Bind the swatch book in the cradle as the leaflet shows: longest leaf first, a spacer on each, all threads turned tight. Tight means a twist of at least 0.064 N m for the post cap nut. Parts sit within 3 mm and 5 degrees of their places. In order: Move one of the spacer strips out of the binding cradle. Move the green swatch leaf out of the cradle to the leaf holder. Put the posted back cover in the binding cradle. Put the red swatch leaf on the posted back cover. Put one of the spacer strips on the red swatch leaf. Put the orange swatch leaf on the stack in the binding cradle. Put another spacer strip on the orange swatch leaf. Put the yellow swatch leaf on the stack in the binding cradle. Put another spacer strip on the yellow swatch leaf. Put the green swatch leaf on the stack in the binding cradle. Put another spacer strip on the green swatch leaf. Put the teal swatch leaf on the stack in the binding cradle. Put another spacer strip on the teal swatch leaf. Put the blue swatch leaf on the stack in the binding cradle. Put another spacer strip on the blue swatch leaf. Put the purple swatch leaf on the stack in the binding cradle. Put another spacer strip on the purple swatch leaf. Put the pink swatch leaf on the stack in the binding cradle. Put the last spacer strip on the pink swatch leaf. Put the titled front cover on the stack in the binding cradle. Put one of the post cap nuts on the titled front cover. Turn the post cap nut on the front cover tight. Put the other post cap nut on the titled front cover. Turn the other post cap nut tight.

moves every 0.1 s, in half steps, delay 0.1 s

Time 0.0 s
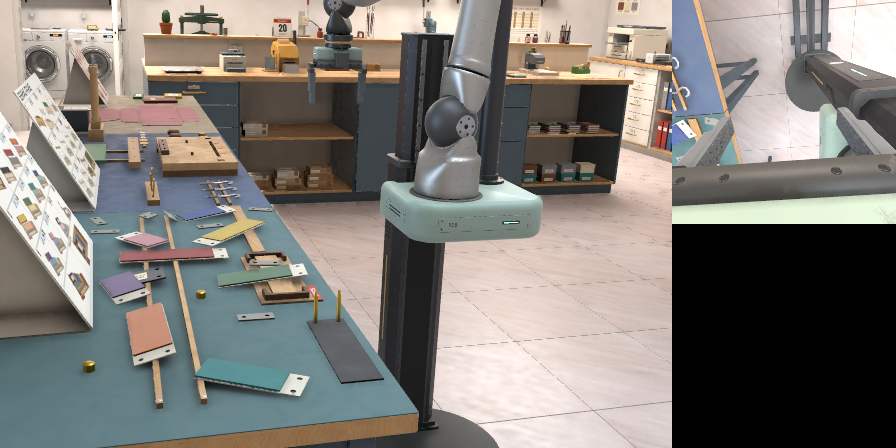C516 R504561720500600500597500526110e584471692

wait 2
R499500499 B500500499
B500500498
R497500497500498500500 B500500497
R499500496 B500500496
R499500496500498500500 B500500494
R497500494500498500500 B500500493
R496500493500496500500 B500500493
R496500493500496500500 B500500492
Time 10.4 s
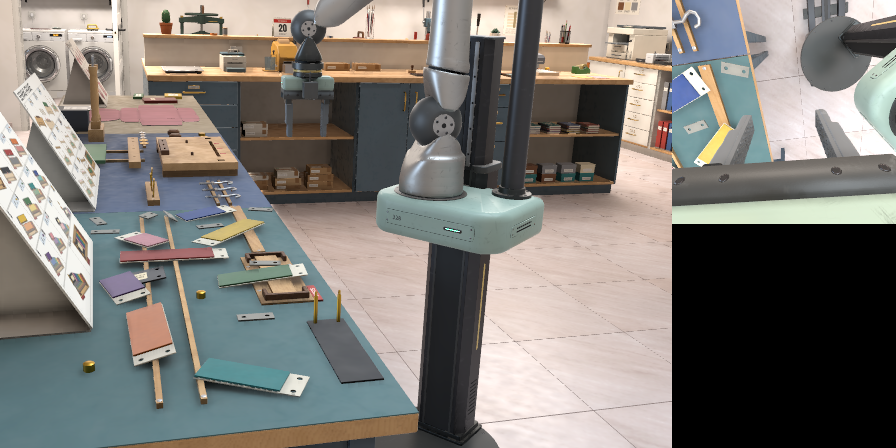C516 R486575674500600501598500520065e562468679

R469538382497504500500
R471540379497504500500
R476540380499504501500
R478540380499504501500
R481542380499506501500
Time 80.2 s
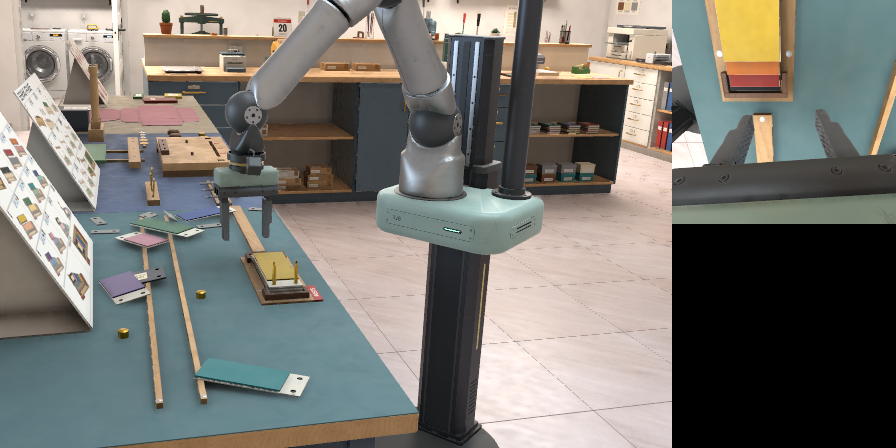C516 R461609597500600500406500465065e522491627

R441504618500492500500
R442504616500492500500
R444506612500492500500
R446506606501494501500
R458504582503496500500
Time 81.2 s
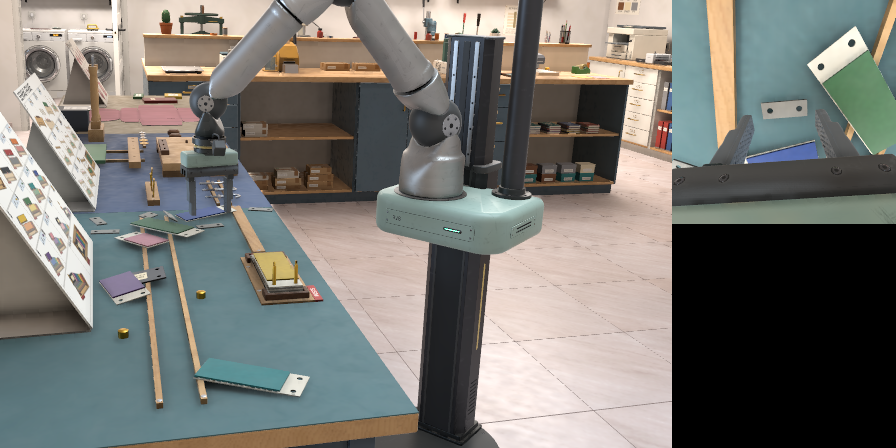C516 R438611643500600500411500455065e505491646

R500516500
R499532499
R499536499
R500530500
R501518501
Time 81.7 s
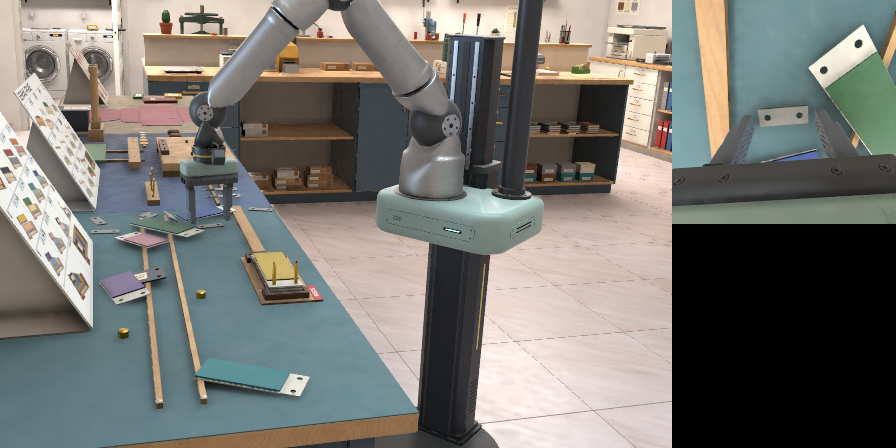C516 R438616643500600500411500455065e502494645

hold
hold
hold
R500502500500500500486
hold
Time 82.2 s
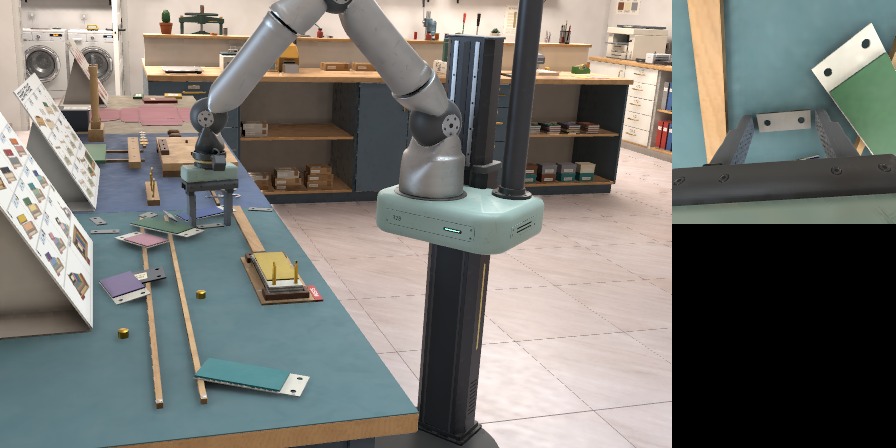C516 R438619643500600500411500455062e501495645

R499502499
R500500500
hold
R500500500500500500509
hold
R500500500500500500510
hold
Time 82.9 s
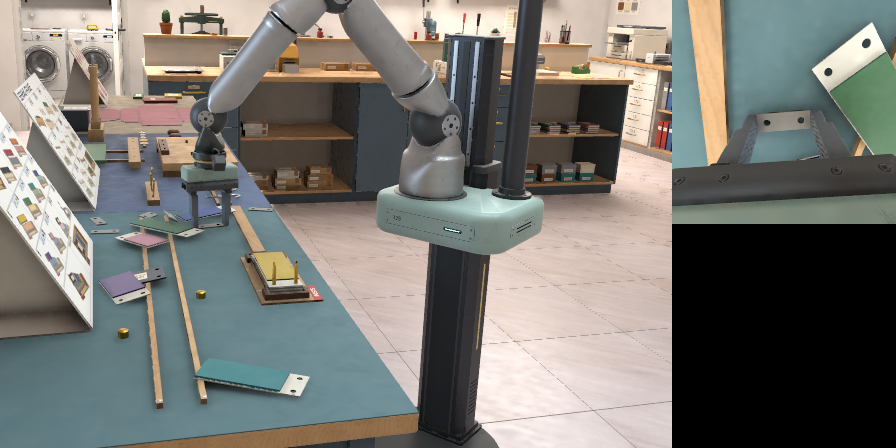C516 R438619643500600500411500455056e501495645

hold
R500488500
R500476500
R500468500
R500470500
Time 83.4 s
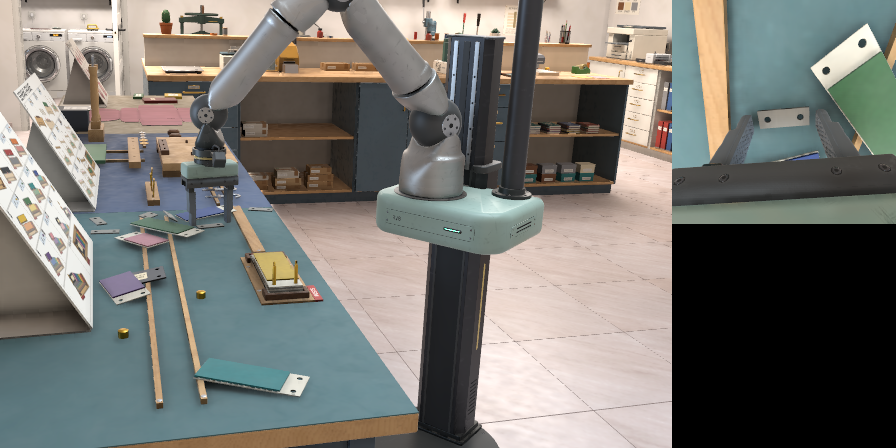C516 R438616643500600500411500455066e503493645

R500480500
R500492500
hold
hold
R500514500
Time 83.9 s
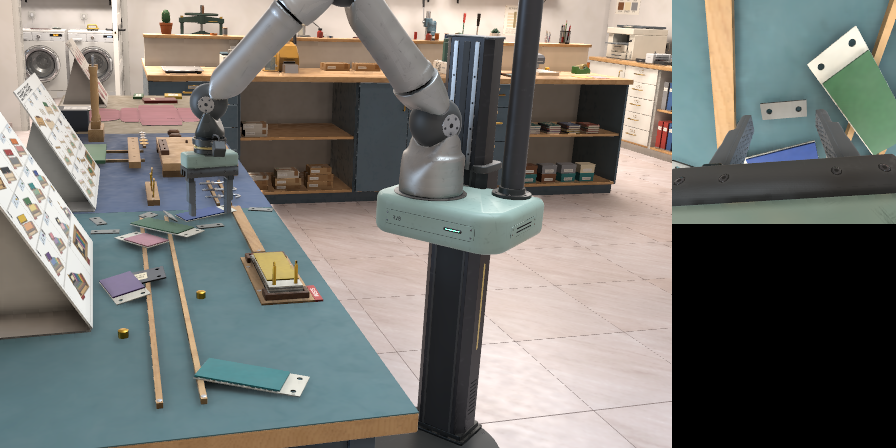C516 R438611643500600500411500455066e505491646

R500530500
R500534500
R500528500
R500516500
hold
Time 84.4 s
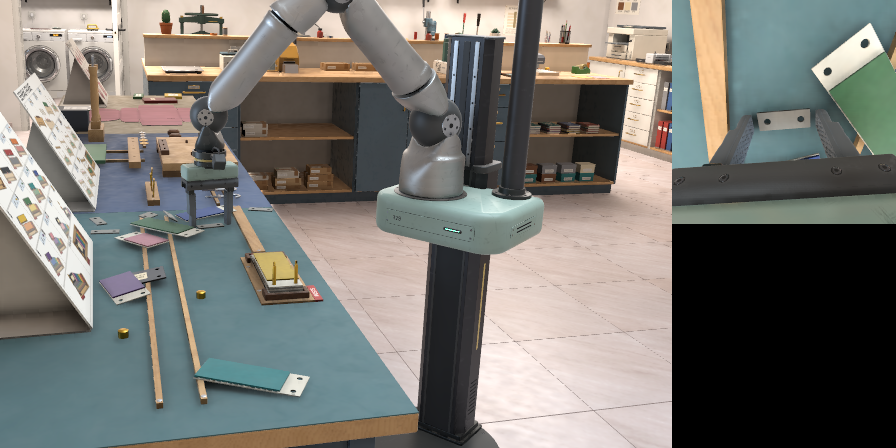C516 R438618643500600500411500455066e501494645

R500500500
R500502500500500500486
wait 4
R500500500500500500494
hold
hold
R501484496
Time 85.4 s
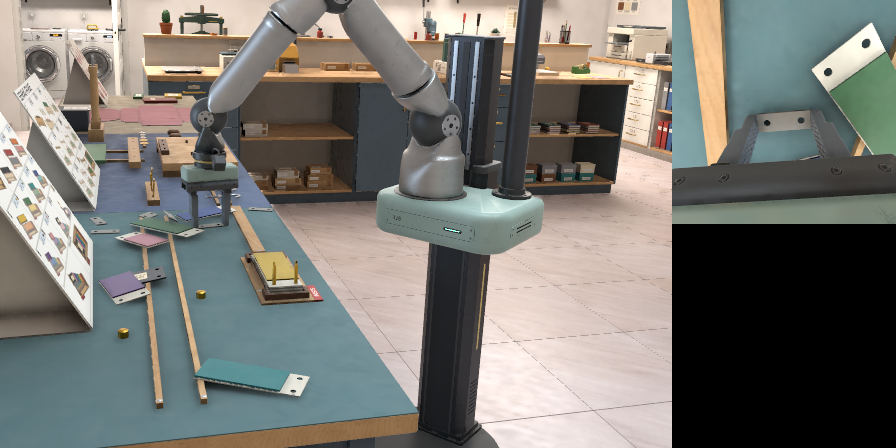C516 R438619643500600500411500455055e501495645

R505466489
R520458458500502500500
R536464424500504500500
R545474403500506500500
R550484395500508500500
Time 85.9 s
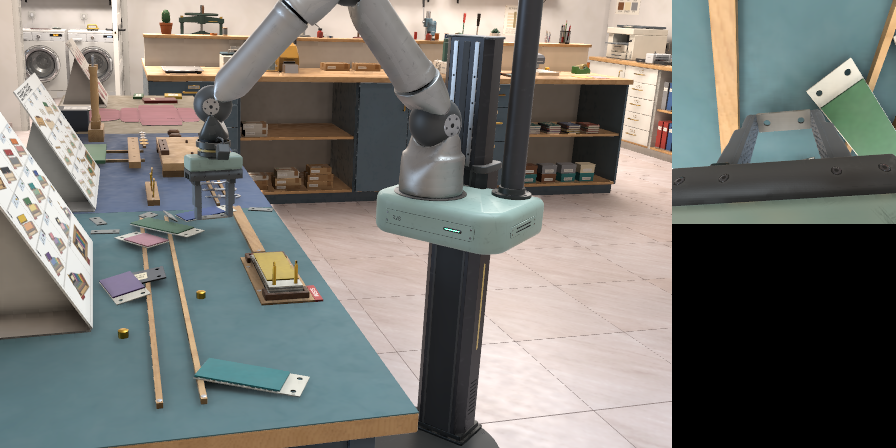C516 R443611634500600500410499457055e509490642

R551488391500508500500
R551490391500506500500
R552490392499506499500
R552490392499506499500
R551488391500506500500
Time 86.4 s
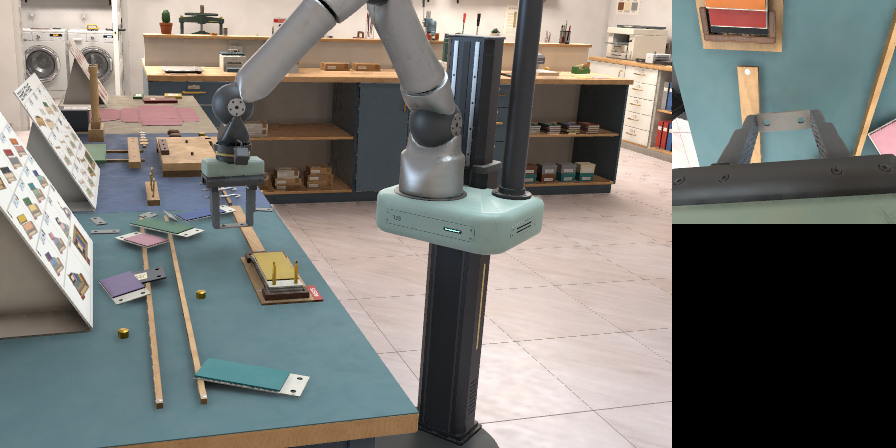C516 R457607604500600500407500463055e520490630

R551488391500506500500
R551490391499506501500
R551490391497506500500
R551488391499506499500
R551490394500506500500
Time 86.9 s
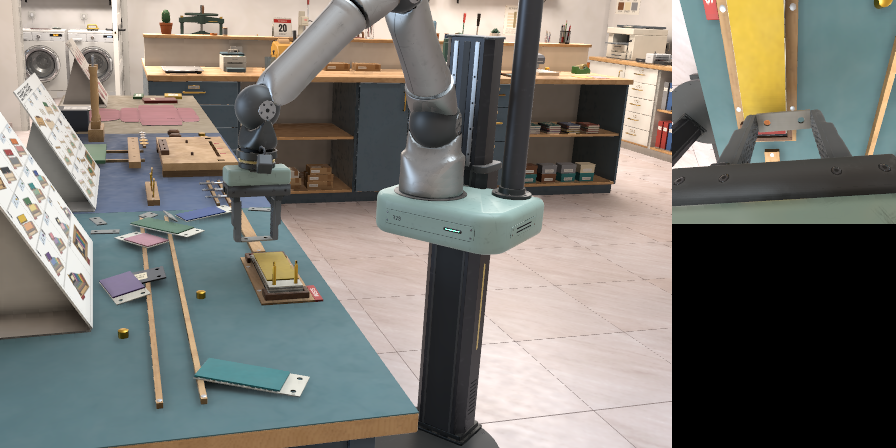C516 R471604574500600499405499469055e530493619

R550490395499506501500
R547490404497506500500
R535492428499504499500
R521496454500502500500
R508498477500502500500
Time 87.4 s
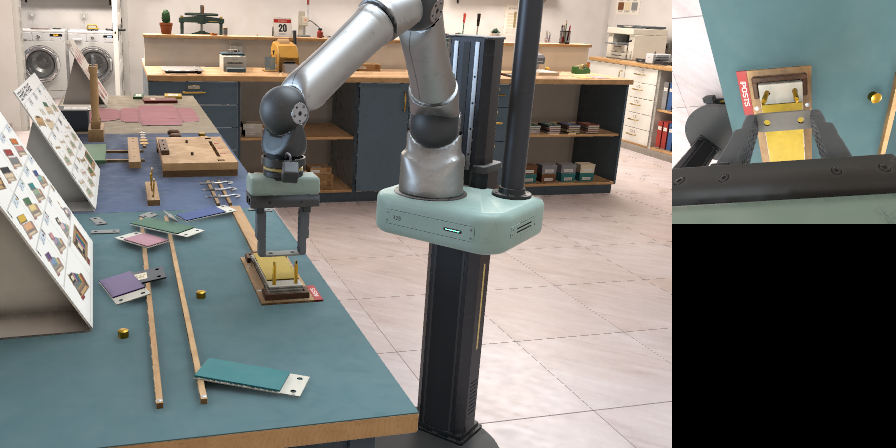C516 R483601548500600499404500474055e537501608

R503500494
R500500500
hold
hold
R500508500
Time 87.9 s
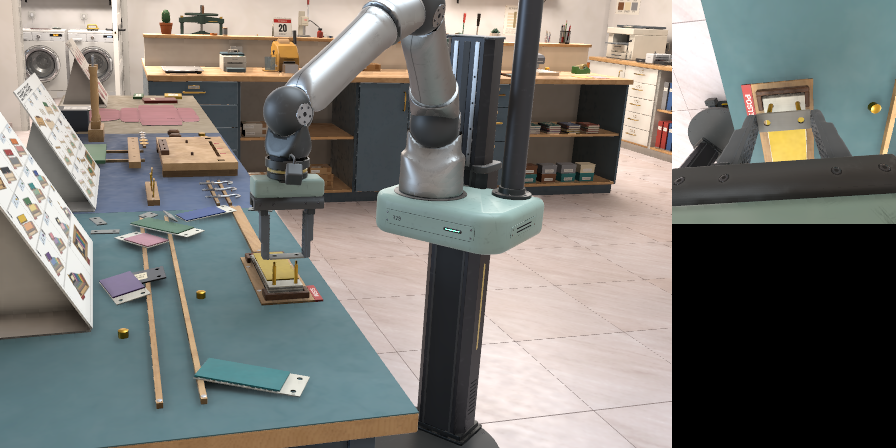C516 R484601545500600499403500475055e537502607

R500514500
R500520500
R500522500
R500530500
R500534500
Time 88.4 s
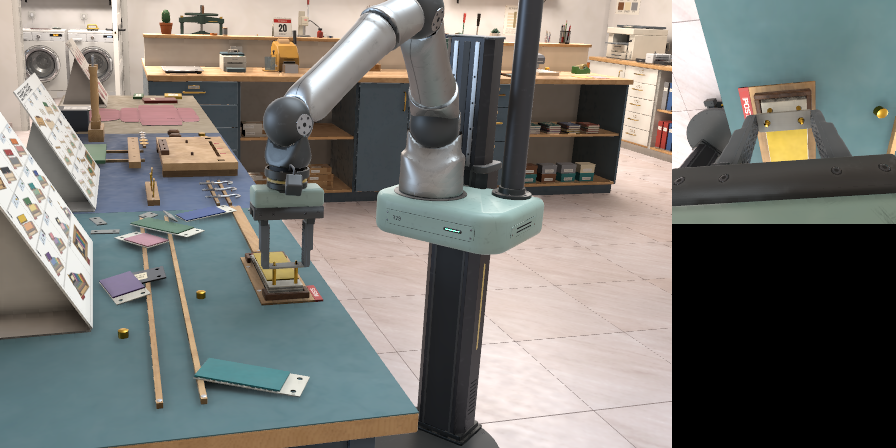C516 R484606545500600499403500475055e537504605

R500530500
R497522500
R499512501
R500504500501500501510
hold
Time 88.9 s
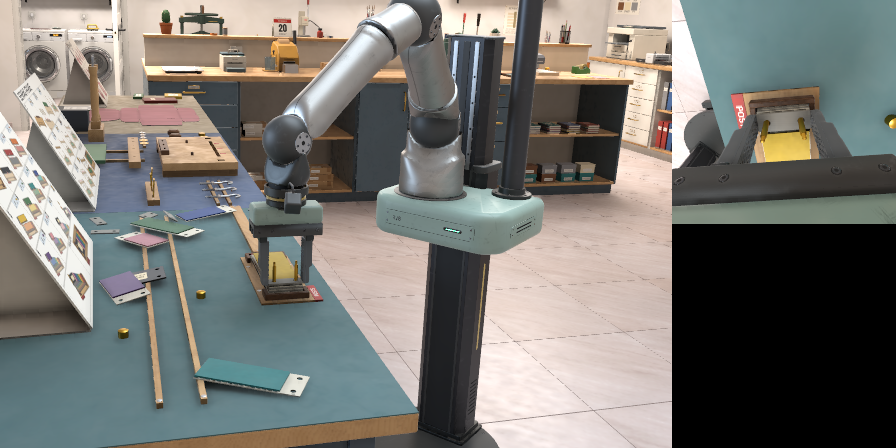C516 R484612545500600499403500475055e536507603

R500500500500500500500
hold
hold
hold
R495484509500498500500
R484470520500494500500
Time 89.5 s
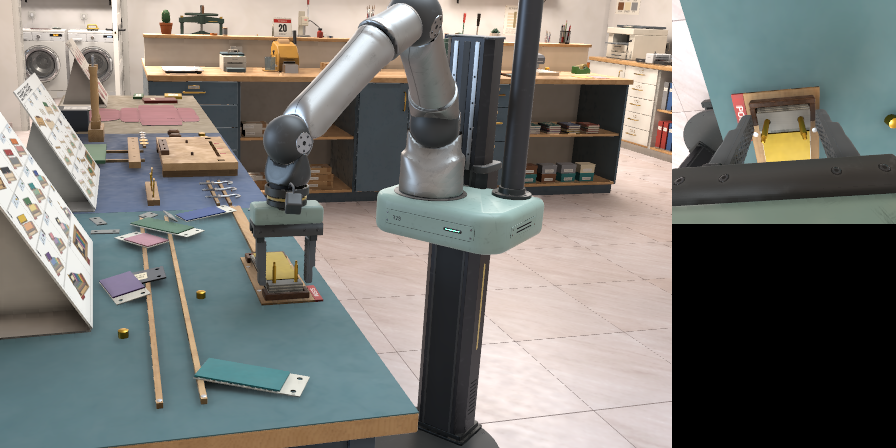C516 R484612545500600499403499475065e536507603

R462474552500486500500
R440488581500478500500
R428496597500474500500
R423502601501472501500
R425504602501472501500
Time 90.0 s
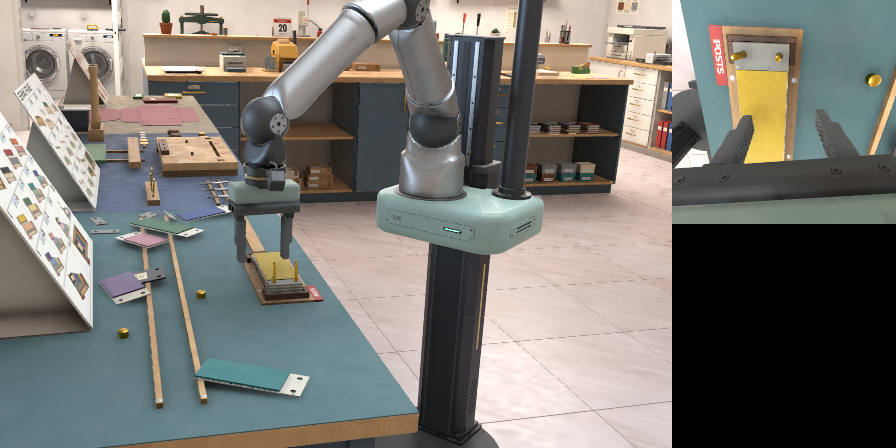C516 R472607561499600499408499460065e530500612

R425504602500472500500
R423504601500472500500
R425504602501472501500
R424502604501472501500
R424504604501472501500
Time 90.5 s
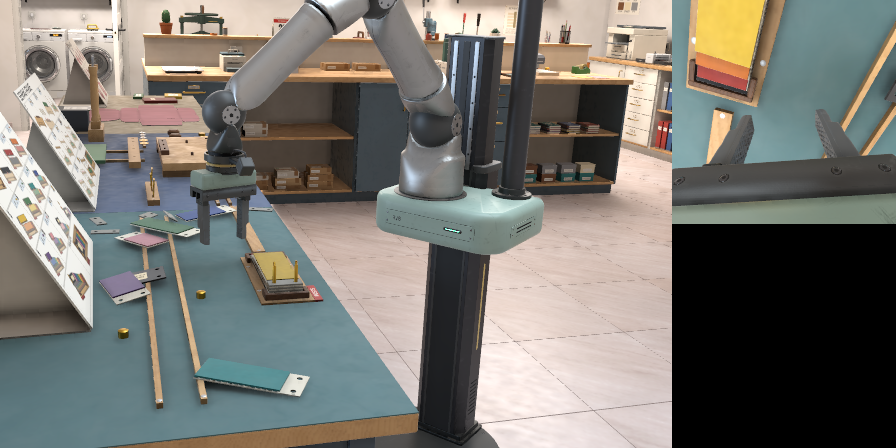C516 R451608589499600499423498437065e516496625

R423506601501472501500
R425504600500472500500
R426502598500472500500
R430504594501474501500
R448504572501482501500
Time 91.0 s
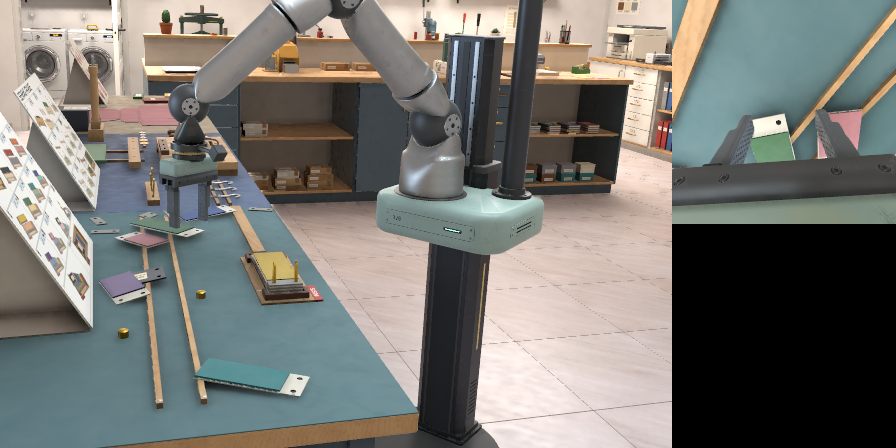C516 R430609618498600499442498418065e502497638

R466502545500488500500
R484500520
R495500509501498501500
R500500500
hold
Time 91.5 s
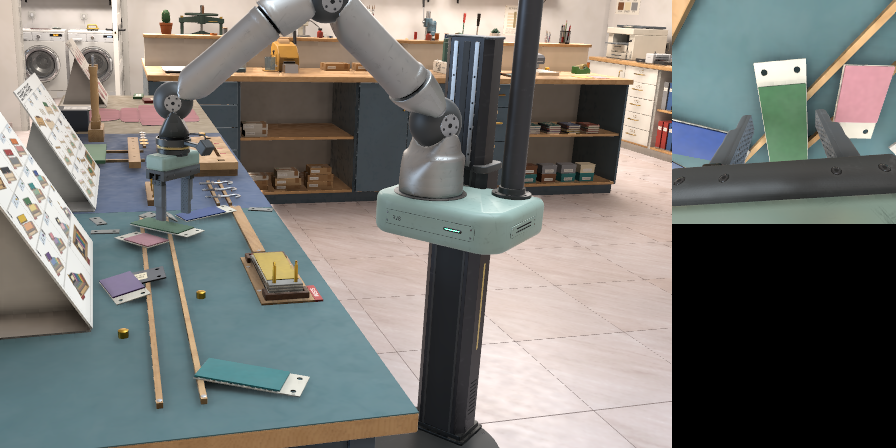C516 R422610629498600500451498413065e496499644

hold
hold
R500516500500502497500
R499530499500502494500
R497534500
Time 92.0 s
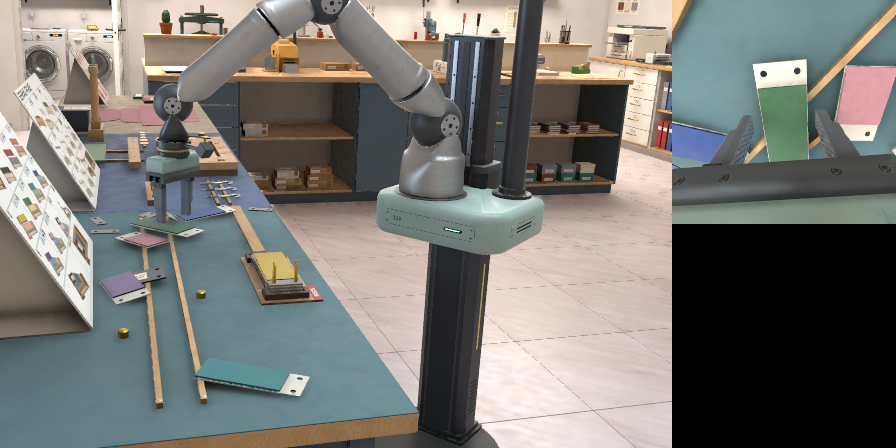C516 R422612629499600500451499413065e496500644

R497528500
R500516500
hold
hold
R500500500500500500486
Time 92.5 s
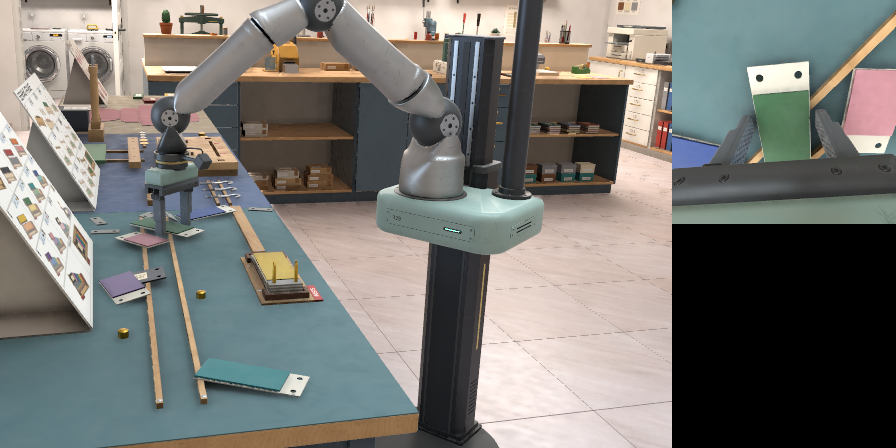C516 R422617629500600500451500413065e493504643

hold
hold
hold
hold
R501500501501500499495
hold
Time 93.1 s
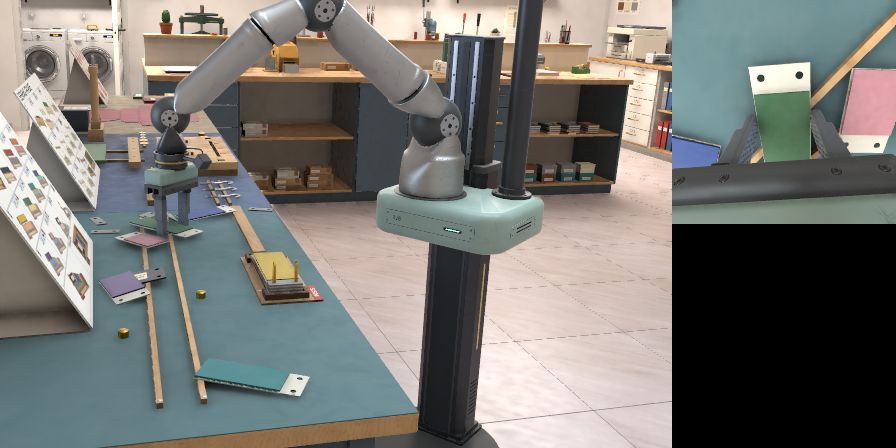C516 R422617629500600500451500413055e493504643

hold
R504484498500500500500
R511466491500502500500
R530458465500510500500
R552464436500520500500e545470479
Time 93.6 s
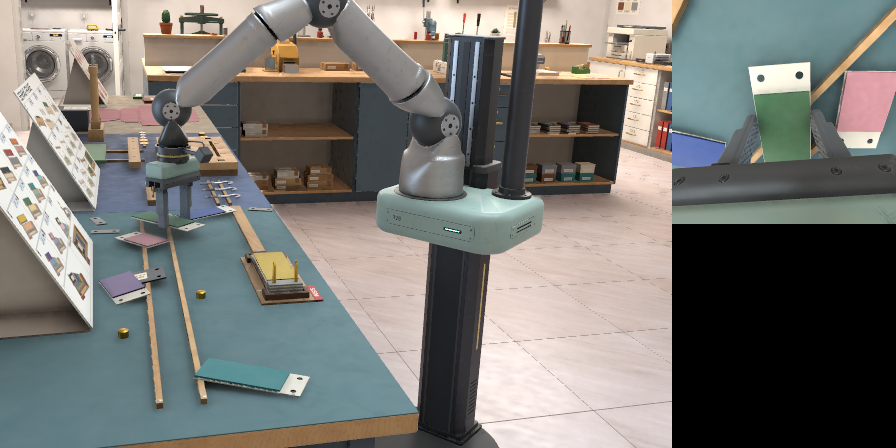C516 R423612627500600500449500414055e495502643

R567474418500526500500
R573484412500528500500
R575490409500528500500
R577490407499528499500
R575488409499528499500
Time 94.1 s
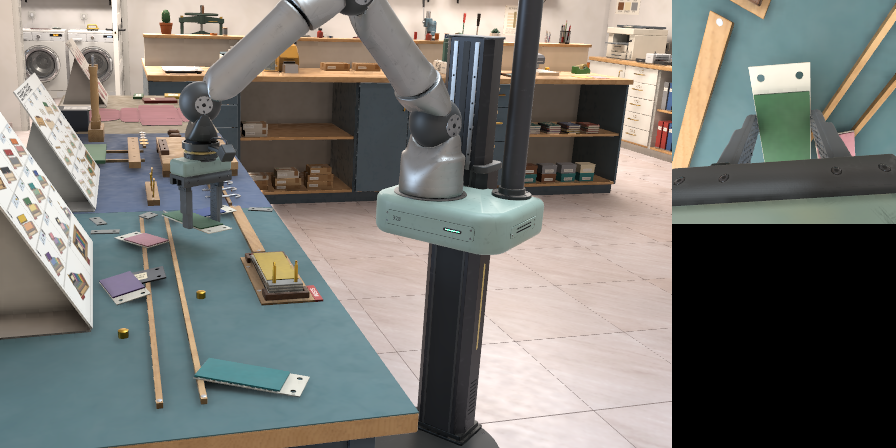C516 R442606604500600500429500429055e509495633

R575490409500528497500
R575490409501528499500
R575490409500528500500
R575490409500528500500
R574490410499528499500
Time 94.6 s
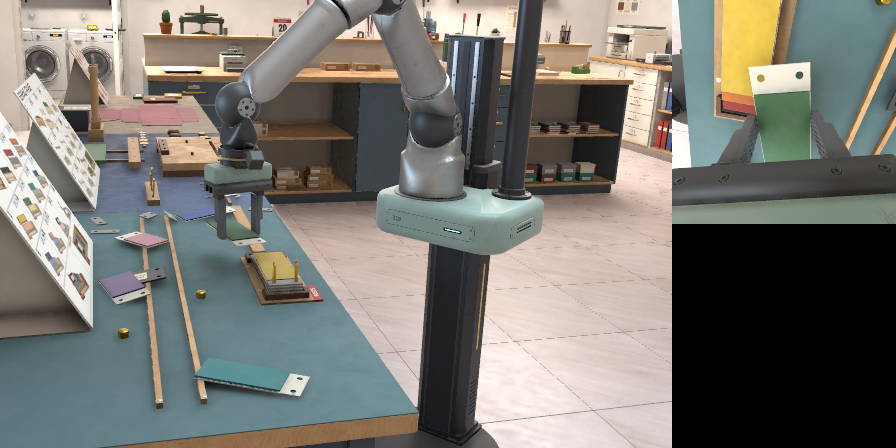C516 R463604578501600499413500451055e523494622

R573490412499528499500
R566490419500526500500
R551494438500520500500
R533496460500512500500
R514498483
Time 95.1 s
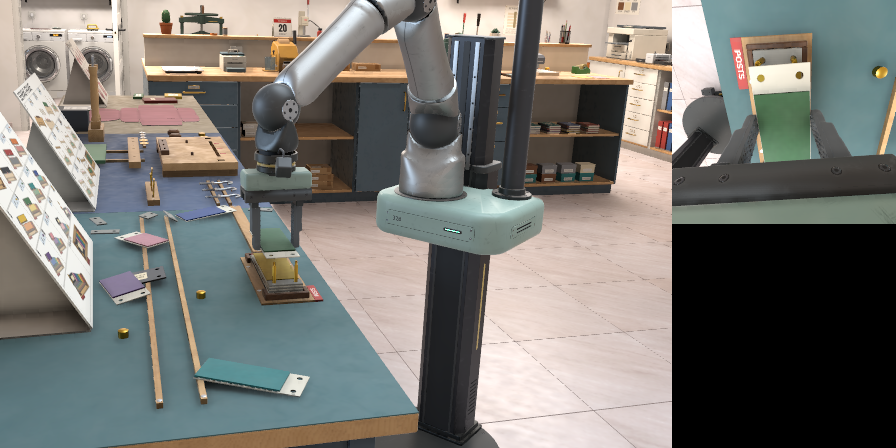C516 R480601557501600499404501472055e534497613

R504500496
hold
hold
R500504500497500503500
R500510500497500506500
R500516500499500504500
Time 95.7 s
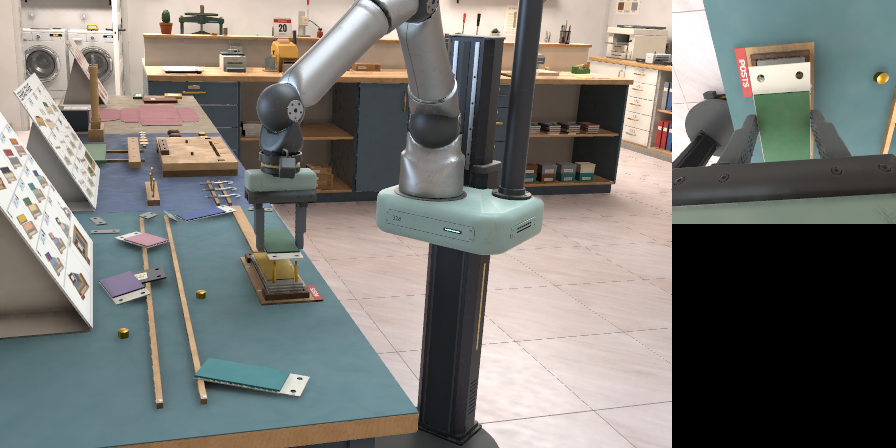C516 R481602556500600498404500473055e536497613

R499522501
R499530501
R500532500
R500530500
R500524500
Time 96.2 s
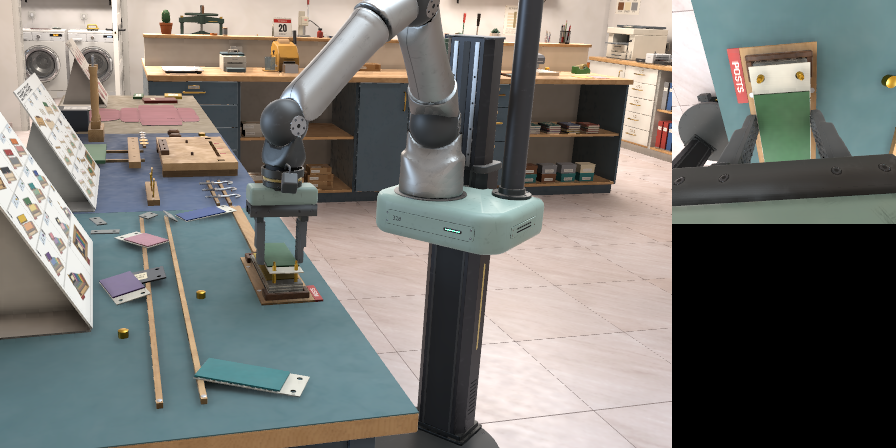C516 R481608556498600498404498473055e535499611

R501514501
R500504500500500500510
hold
R500500500
hold
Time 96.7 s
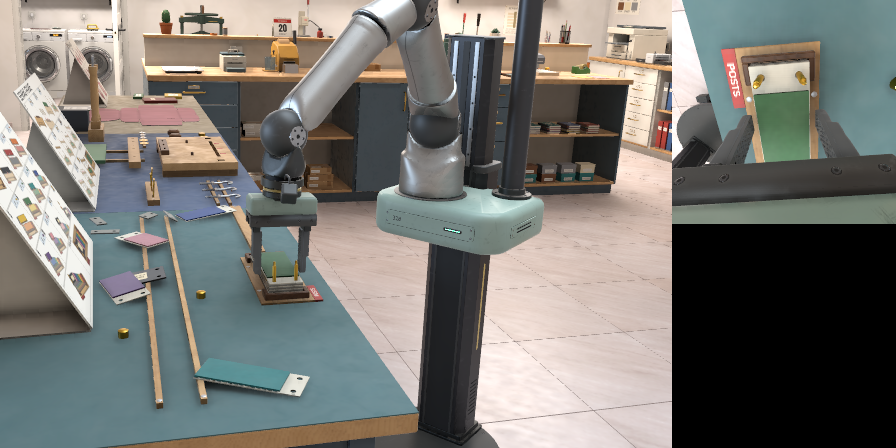C516 R481611556498600498404498473065e534501609

hold
hold
R493484504
R481470515
R450474538500502500500
R420488559
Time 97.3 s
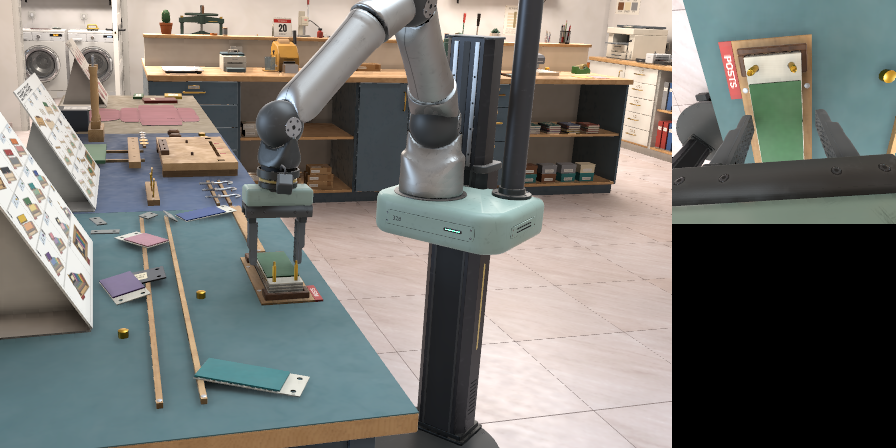C516 R478607559498600498404498473065e534499611

R401498572
R399504575500502500500
R399506575
R399506575501502499500
R399506575
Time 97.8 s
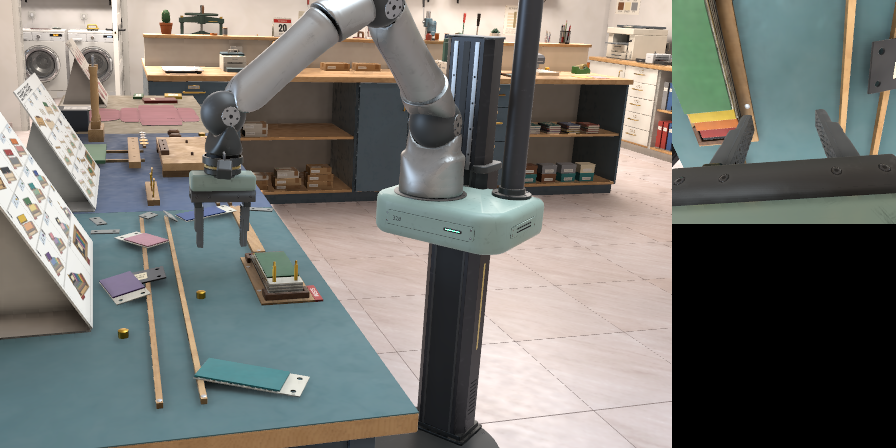C516 R451608579499600498403498475065e520500617

R397506573
R399506575501502501500
R399506575
R399506575500502500500
R399506575
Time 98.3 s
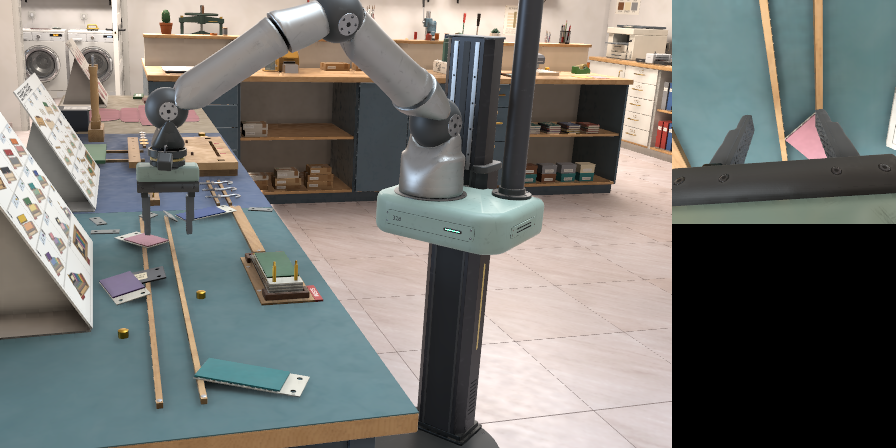C516 R423609599499600499403499476065e502508624

R399506575501502499500
R399504575
R401506572
R408506568500502500500
R432504551
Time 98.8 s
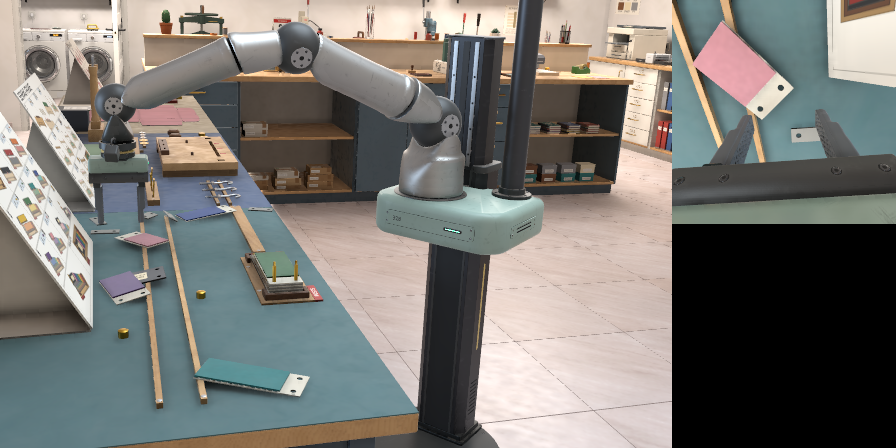C516 R396610620500600500403500478065e482524636

R454504534
R478500515
hold
hold
hold
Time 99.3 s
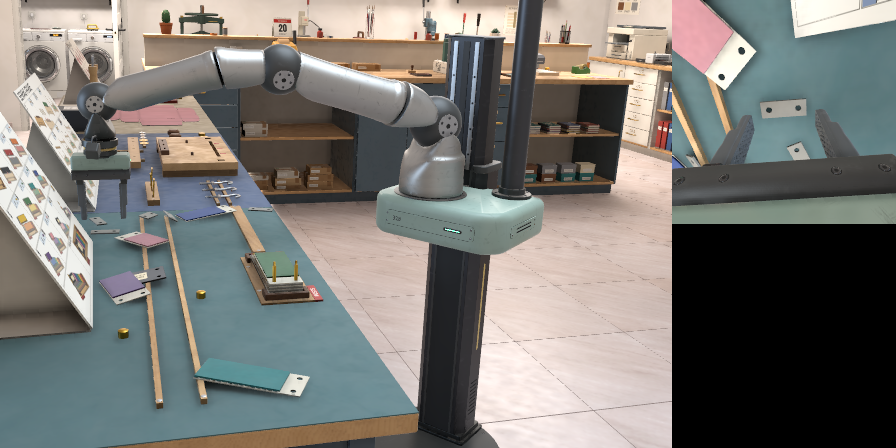C516 R387611627500600500402500478065e474535643

R501516499
R501530499
R500536500
R500530500
R500516500
